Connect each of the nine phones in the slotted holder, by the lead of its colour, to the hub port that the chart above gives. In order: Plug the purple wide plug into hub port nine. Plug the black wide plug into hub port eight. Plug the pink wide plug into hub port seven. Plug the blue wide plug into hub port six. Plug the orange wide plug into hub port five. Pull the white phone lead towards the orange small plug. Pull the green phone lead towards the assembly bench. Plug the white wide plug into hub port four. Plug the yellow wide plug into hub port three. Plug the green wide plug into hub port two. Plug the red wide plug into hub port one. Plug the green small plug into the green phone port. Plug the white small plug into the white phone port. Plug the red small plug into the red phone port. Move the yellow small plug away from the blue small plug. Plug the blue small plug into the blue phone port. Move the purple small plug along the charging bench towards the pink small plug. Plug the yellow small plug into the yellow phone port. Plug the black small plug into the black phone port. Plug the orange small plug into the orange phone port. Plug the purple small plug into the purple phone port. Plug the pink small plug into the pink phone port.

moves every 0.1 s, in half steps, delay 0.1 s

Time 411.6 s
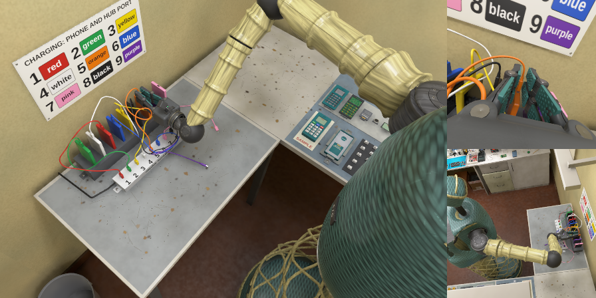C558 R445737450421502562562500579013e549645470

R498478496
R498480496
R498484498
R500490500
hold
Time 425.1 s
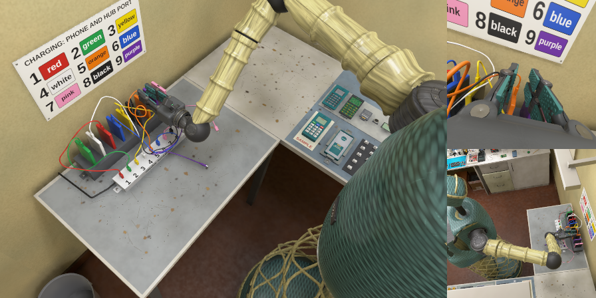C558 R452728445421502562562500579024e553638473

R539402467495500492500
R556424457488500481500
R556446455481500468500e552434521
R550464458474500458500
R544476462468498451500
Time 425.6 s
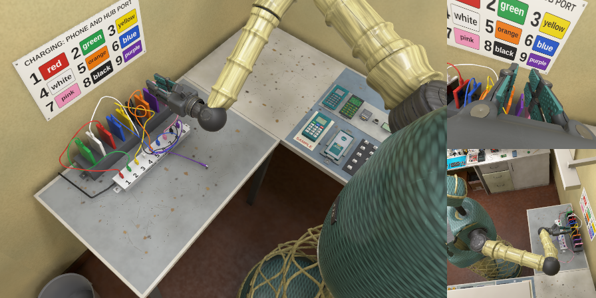C558 R464707435423523560561498579024e567620479

R543484466466498449500
R541488467468496449500
R537492467468494449500
R535496467466494451500
R535500469466496451500
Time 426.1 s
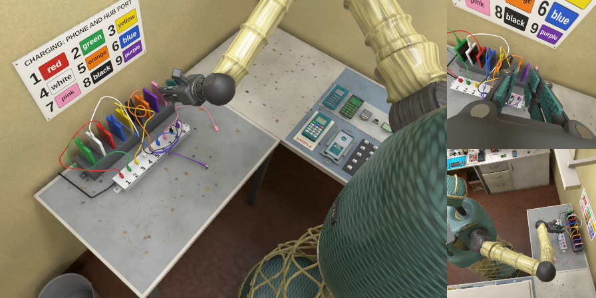C558 R475704426443570543556494583024e580607481

R533506471466496451500
R531512471466494451500
R533524469464492451500
R535536465466492451500e486512501
R538562461475490464500e474528500
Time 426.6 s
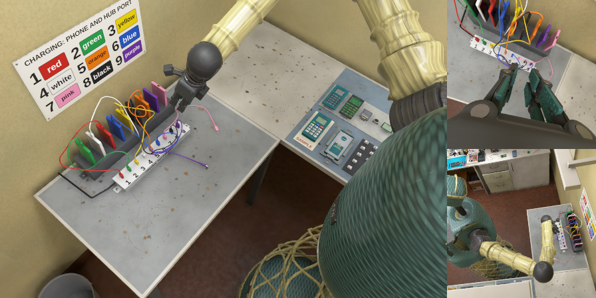C558 R485708418480597514549498587024e580603480

R540590461484488478500
R537608467491490489500
R526614474498492496528
R520618482
R513620487500496500500e462562497
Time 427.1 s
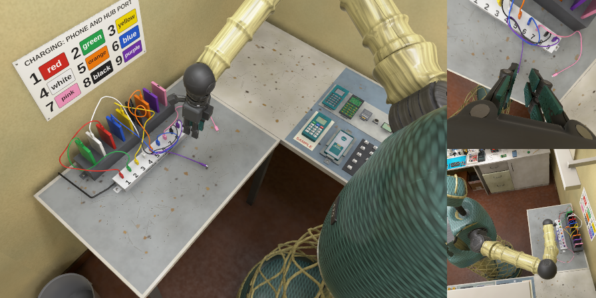C558 R494734409494600503541499591030e569614478

R511620493
R509618493
R505600494
R502582498
R502556500
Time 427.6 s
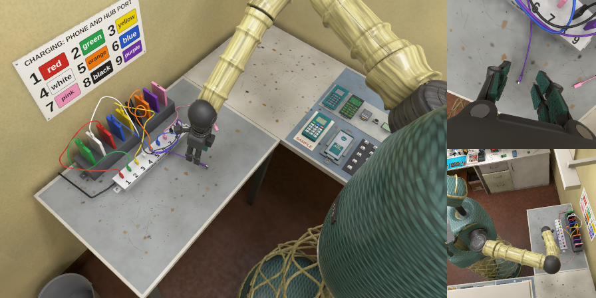C558 R496765407495600503540499592052e558630476

R502532498
R500514498
hold
hold
hold
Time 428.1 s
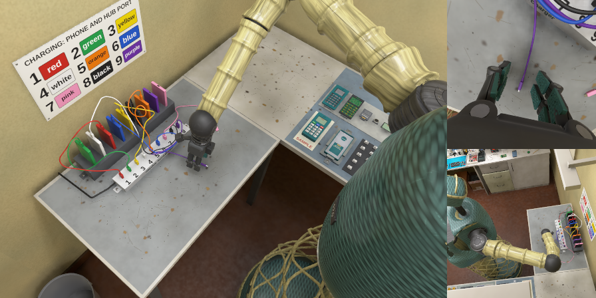C558 R496771407494600503540499592052e557633475

R500500500
hold
hold
hold
R500498500
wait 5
R500502500500500500468
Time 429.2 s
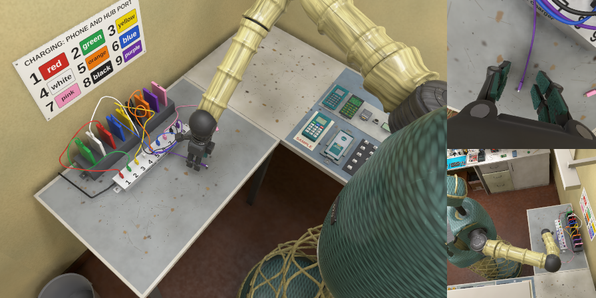C558 R496771407494600503540500592052e557633475

R502506502
R502514504498500498500
R499518506497502494500
R499520506497502494500
R502520504498502496500
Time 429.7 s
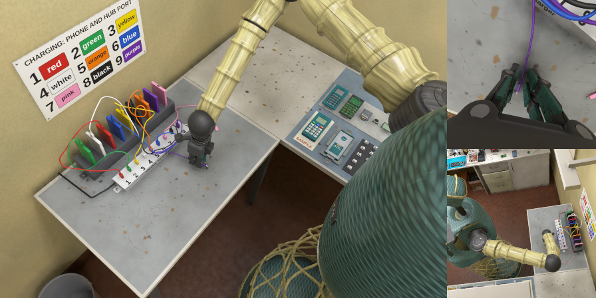C558 R496775409497600501541500591020e556635474

R502516500
R500510498500500498500
R500504500
R498502500
hold
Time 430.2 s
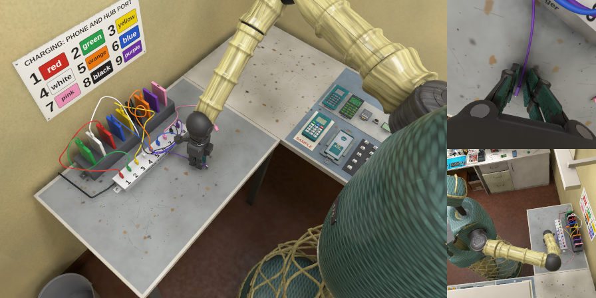C558 R497777409499600501541500591020e555636474

R500502500500500502487
hold
R500502498
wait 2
R498502498
R500504498
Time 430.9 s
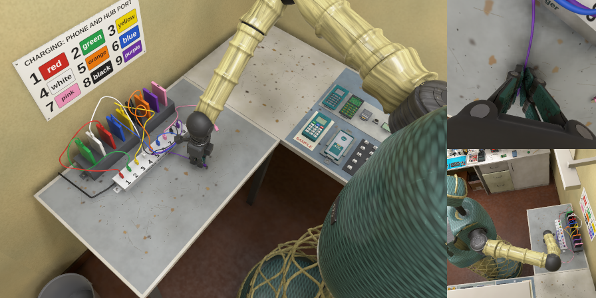C558 R497777409499600501541500591006e555636474

R500506498500500500500
R500508498
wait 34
R500508500
hold
hold
hold
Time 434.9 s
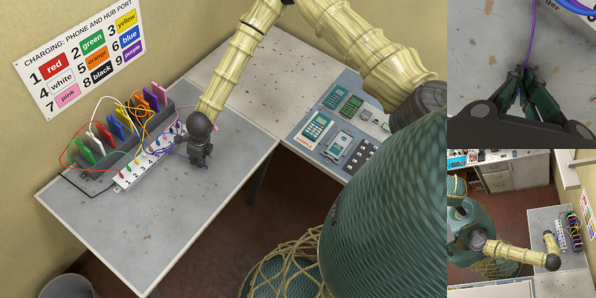C558 R497777409499600500541500591006e555636474

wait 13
R500498500
R500482502
R501454508e527478514
R503428516502500502500
R503406530507500509500
R501394538513500515500
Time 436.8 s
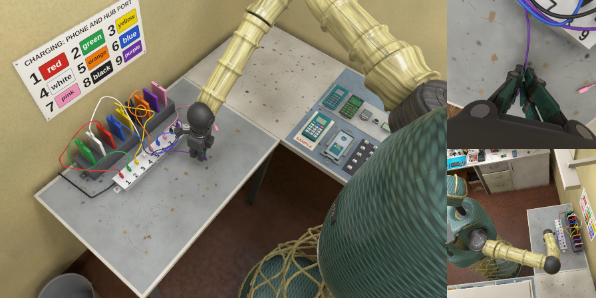C558 R497763413496600503541499591006e564628478

R498394544518500524500
R494396548525500530500e578458527
R489402551529502537500e578476525
R483408555533504541500e568488520
R473420556532506545500
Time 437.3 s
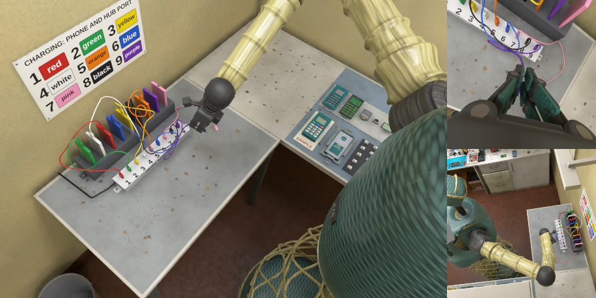C558 R495735427467591525543491590006e585618485

R463430555530508547500
R453442556530510549500
R445454553530510551500
R437470553528508551500
R427480550526508550500
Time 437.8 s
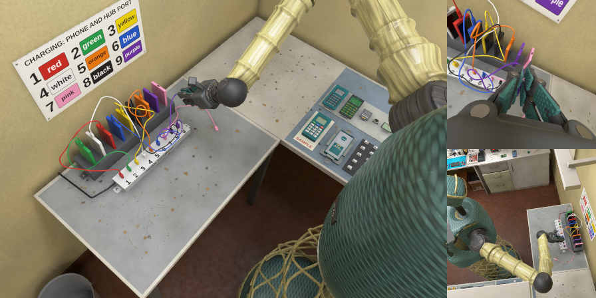C558 R482721442436559550555490583006e589623487

R419494549524506548500
R412506546522504546500
R406520546515504537500
R406532542508504527500
R421542535505502516500
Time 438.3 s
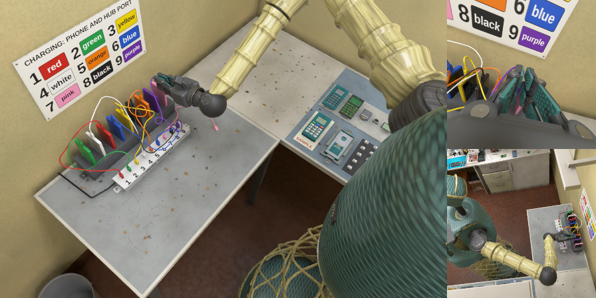C558 R458723455424524560562498579006e573634482

R440548523
R465542511
R484530503
R496518500
hold
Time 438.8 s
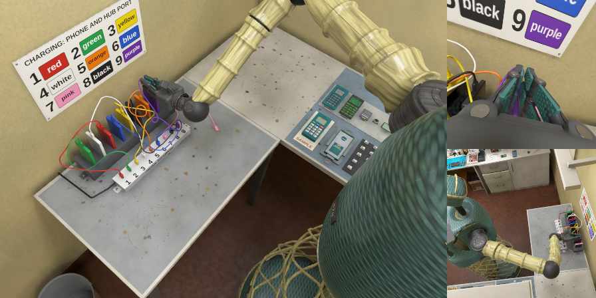C558 R449733459423521560562499579006e565640479

hold
R500500498
hold
R502500500
hold
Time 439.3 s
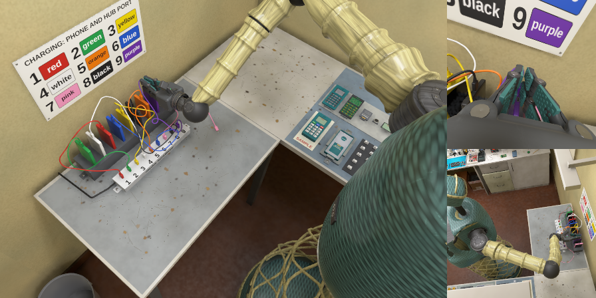C558 R449733459423522560562499579006e565640479

hold
hold
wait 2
R500498498500500502500
hold
R500500498500500500500
